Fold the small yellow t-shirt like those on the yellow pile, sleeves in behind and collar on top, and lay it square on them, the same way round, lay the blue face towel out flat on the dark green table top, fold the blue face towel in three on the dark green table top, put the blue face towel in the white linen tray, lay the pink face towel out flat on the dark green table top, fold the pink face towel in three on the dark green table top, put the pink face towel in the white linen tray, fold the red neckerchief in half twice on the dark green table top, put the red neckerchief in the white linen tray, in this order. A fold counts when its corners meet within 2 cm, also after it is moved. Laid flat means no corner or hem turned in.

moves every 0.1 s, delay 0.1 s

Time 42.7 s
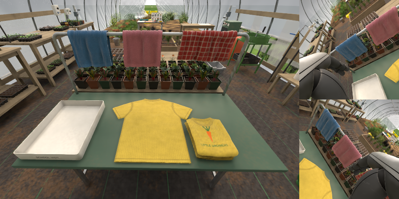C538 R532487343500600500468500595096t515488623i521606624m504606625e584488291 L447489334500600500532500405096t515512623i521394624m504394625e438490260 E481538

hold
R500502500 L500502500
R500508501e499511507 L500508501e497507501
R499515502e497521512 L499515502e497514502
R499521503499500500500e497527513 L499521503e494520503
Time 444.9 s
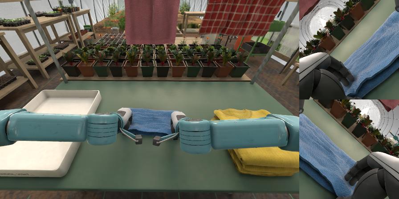C540 R528607325500599517509483598036t515522625i521572626m504573625e599561288 L481607330499598518491517402036t515479624i521428625m504428625e406557288 E500540

R500503501 L500504500
R500503501 L500506501
R500503501 L500504501
L500502500
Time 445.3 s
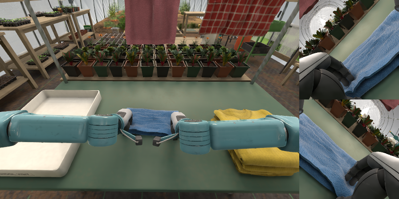C540 R528608325500599517509483598036t515521625i521572626m504573625e599561287 L481609330499598518491518402036t515479624i521428625m504428625e406558287 E500540

hold
R501501500 L500502500
hold
R500502500 Lm500499500
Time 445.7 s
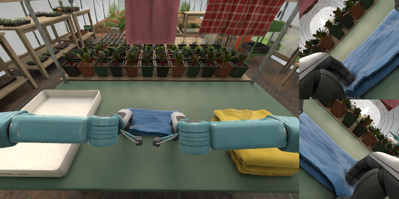C540 R528608325500599517509483598036t515521625i521572626m504572625e599562287 L481609330499598518491518402036t515479624i521428625m504428625e406558287 E500540

Li500499500
L500502501
hold
R500501501
hold
Lm499499501
Rt500507500i500495500m500495500 Lt500495500i500504500m500504500
R500501502501500500500 L500502502501500500500
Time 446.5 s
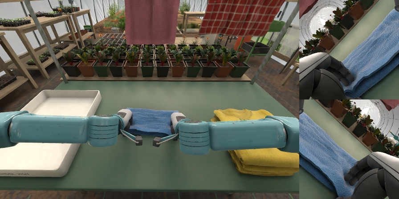C540 R528609325500598517509483598036t515521625i521572626m504572625e599562287 L481609330499598518491518402036t515479624i521428625m504428625e406558288 E500540

R501501503503500500500i500494500m500495500 L500502503503500499500t500495500i500504500m500505500
R501502503504500500500t500506500i500494500m500495500 L500501503504500499500t500496500i500505500m500505500
R500502503505500500500t500505500i500494500m500495500 L500502503505500500500t500496500i500504500m500504500
R500502503506500500500t500505500i500494500m500495500 L500502503506500500500t500496500i500504500m500505500
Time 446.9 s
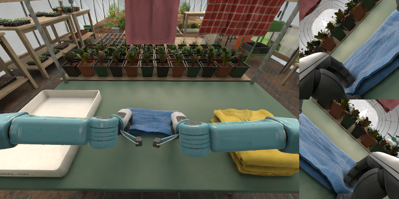C540 R528609327500598521509479597024t515528625i521566626m504567625e599562287 L481609331500598521492521403026t515474624i521433625m504433625e406559287 E500540

R500502502506500499500t500506500i500493500m500495500 L500502503506500499500t500496500i500505500m500505500
R501502503507500499500t500506499i500493499m500495500 L500502503507500499500t500496500m500505500
R501502503508500499500t500507499i500492499m500495500 L500502503508500500500t500495500i500505500m500505500
R501502502508500499500t499507499i500492499m500494499 L500502502508500500500t500495500i500505500m500505500
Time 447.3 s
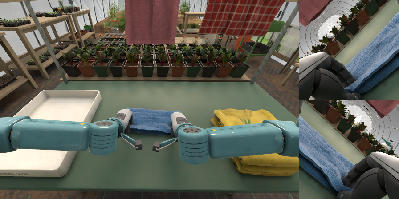C540 R528609328501595530508470595014t516531625i521560626m504562626e599564287 L481609333501595530492530405017t515470624i521438625m504438625e406561287 E500540

R500501502506500499500t499502499m500494499 L499502502507500499500t500495500i500505500m500505500
R500501502503500500500i500493499m500494499 Lt500494500i500506500m500506500
Ri500493499m500494499 L499501501t500498499i500507499m500506499
Ri500493498m500494499 Li500508499m500507499
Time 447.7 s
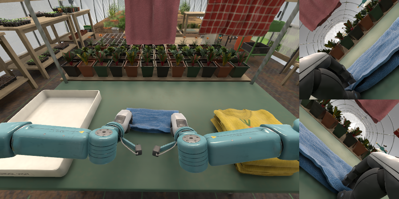C540 R528608329502592538508462592009t515531625i521555626m504558626e598565287 L481609333502592539492539408011t515467625i521441626m504442626e406563286 E500540

R500502500i500493498m500494499 L499502501t500498499i500504499m500507499
Rt500503499i499497499m500493499 Lm500507499
Rt500504499m500498499 Lt501490497i499508497m500504497
Rt501516496i498490497m500494497 Lt502477493i498516494m501508495
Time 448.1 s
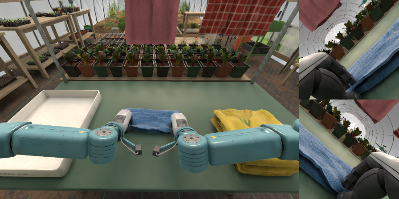C540 R528608329502592539508461592008t516530625i521551626m504554627e598565287 L481608333502592539492539408009t515469625i522444626m504446627e406563286 E500540

Rt502528490i498483492m501490494 Lt504467486i498523490m501511493
Rt504535485i498477489m501487493 Lt504467485i498522489m501512494
Rt504534485
Ri497478489
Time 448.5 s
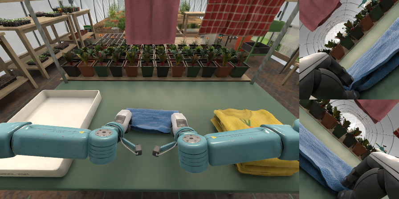C540 R528608329502592539508461592004t515533624i521550626m504554626e598565287 L481609333502592539492539408003t515465624i521448625m504447625e406563286 E500540

Rt504534485i497477489 Lt504467485i498522489
Rm502486493 Lm501512494
Ri497477488
R500499500t504535484 L499498501i498523489
R500493501 L499492502499499501500m502512494
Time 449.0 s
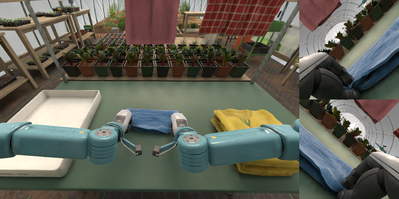C540 R528608329502592539508461592003t516533625i522549625m506554626e598565287 L481609333502592539492539408003t515465624i521447626m503448625e405563286 E500540

R500486504 L499485504
R501479507499499500500 L500478507499499501500t505466485m503512494
R501475510499498501500 L500474510
R500474512499499501500e503482503 L500474511499499500500i498523489e502482505
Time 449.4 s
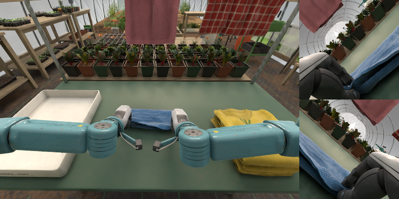C540 R528603330501593538508462592003t516533625i522549625m507552626e599562287 L481603335500593538492538408002t515466624i521448626m503448625e406560287 E500540

R500475515498499500500 L500475513498498500500t504466484
R499477517497498499500 L500477515497498500500
R500479519497498500500 L500479516497499499500
R499480519497499500500 L499479517497499499500
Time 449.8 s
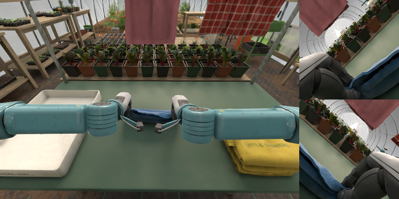C540 R528592336501594535506465594003t516533625i521549625m507552626e600555288 L481592340499594535495535406002t516466625i521449626m508448626e407553289 E500540

R499480520497499500500 L498480518497498500500
R500480520497498499500 L499480518497498500500
R500480520497498499500e498484503 L499480518497499499500
R500480520497499500500 L499480518497499499500
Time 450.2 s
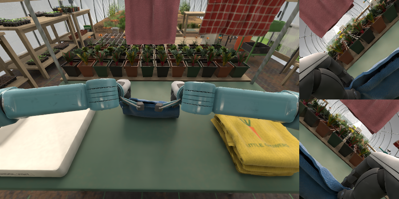C540 R528584345500595530504470595003t516533625i521549625m507552625e599550290 L481584348499595530497530405002t516466625i521449626m508449626e409548290 E500540

R499480521497499500500 L499481518497498500500e507485504
R500481520497498500500 L499481517497498500500
R500479518497498500500 L499479515497499500500
R500477515497499499500 L499477512497499500500
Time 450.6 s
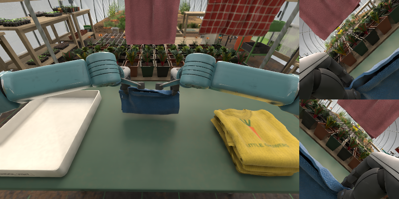C540 R527575353500597526501474597003t516533625i521549625m507552625e596544291 L480575355499597526499526403002t516466625i521449626m508449625e412542292 E500540

R499476512 L499476510498499500500
R500477510498500500500 L499476507498500500500t504465484
R500480506 L498479505
R500484503499500500500 L499485502499500500500
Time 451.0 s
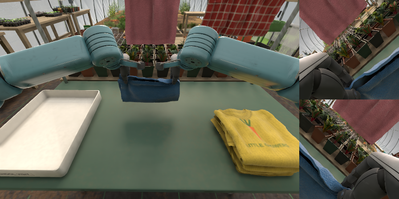C540 R527566359500598522500478598003t516533625i521549625m507552625e592539293 L480565359499598522500522402002t516466625i521449626m508449625e415537293 E500540

R500491501 L500491501i497522489m497512494
L500496501
R500499501 Lt504464484
Li497523489m502512494
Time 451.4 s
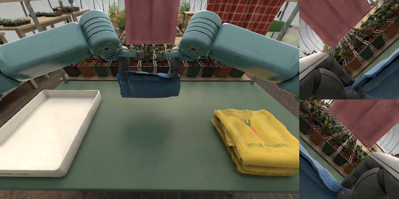C540 R527561360500598521500479598003t516533625i521549625m507552625e591537293 L480561360499598521500521402002t515466625i522449626m503449625e416535293 E500540

hold
Lt505463483i497523488
Lt505462483m503512494
L499500499
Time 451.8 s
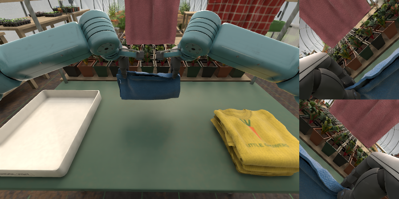C540 R527561360500598521500479598003t516533625i521549625m507552625e591537293 L480561360499598521500521402002t515467625i521450625m502450626e416535293 E500540

Li497523488
L499500500
hold
hold
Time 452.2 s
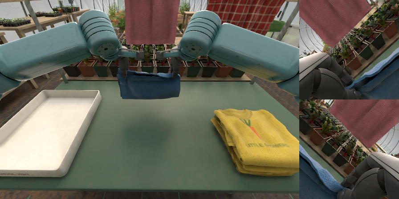C540 R527561360500598521500479598003t516533625i521549625m507552625e591537293 L479561360499598521500521402002t516467625i521450625m509450626e416535293 E500540

hold
hold
hold
hold
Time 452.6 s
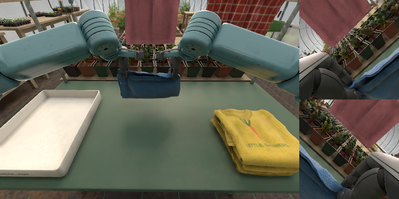C540 R527561360500598521500479598003t516533625i521549625m507552625e591537293 L479561360499598521500521402002t516467625i522450625m509450626e415535293 E500540

hold
hold
hold
hold
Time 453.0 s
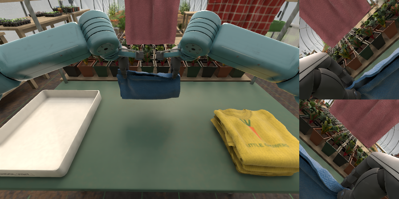C540 R527561360500598521500479598003t516533625i521549625m507552625e591537293 L479561360499598521500521402002t516467625i522450625m508450626e415535293 E500540

hold
hold
hold
hold
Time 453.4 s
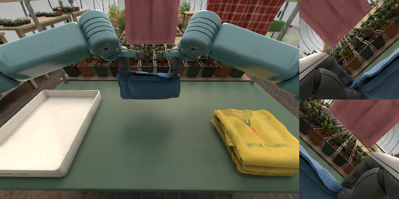C540 R527561360500598521500479598003t516533625i521549625m507552625e591537293 L479561360499598521500521402002t516467625i522450625m508450626e415535293 E500540

B500501500
B500507500
B500516500
B500526500
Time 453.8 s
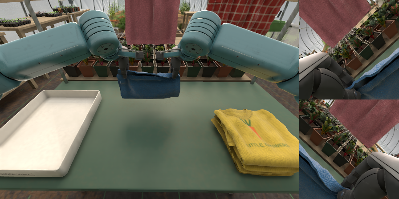C540 R527561360500598521500479598003t516533625i521549625m507552625e590537293 L479561360499598521500521402002t516467625i522450625m508450626e415535293 E500540

B500535500
B500544500
B501550500
B501556500
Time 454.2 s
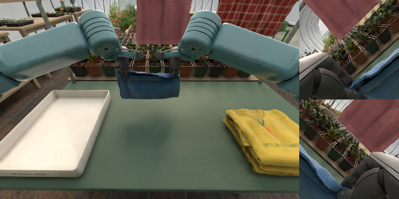C540 R527561360500598521500479598003t516533625i521549625m507552625e591537293 L479561360499598521500521402002t516467625i522450625m508450626e415535293 E500540

B500561500
B500564500
B500566500
B501567500
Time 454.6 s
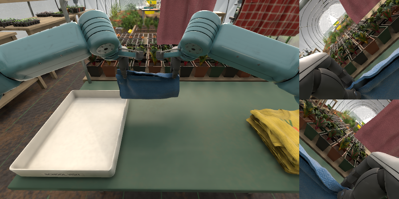C540 R527561360500598521500479598003t516533625i521549625m507552625e591537293 L479561360499598521500521402002t516467625i522450625m508450626e416535293 E500540

B501567500
B500565500
B500561500
B501556500
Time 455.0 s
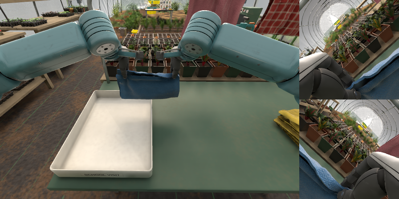C540 R527561360500598521500479598003t516533625i521549625m507552625e591537293 L479561360499598521500521402002t516467625i522450625m508450626e416535293 E500540

B501551500
B500544500
B500536500
B500528500
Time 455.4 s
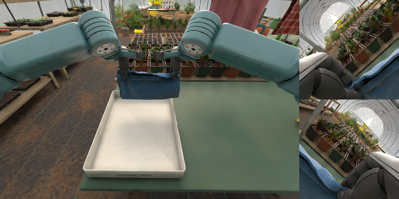C540 R527561360501598521500479598003t516533625i521549625m507552625e592537293 L480561360499598521500521402002t516467625i522450625m508450626e416535293 E500540

B500519500
B500509500
hold
hold
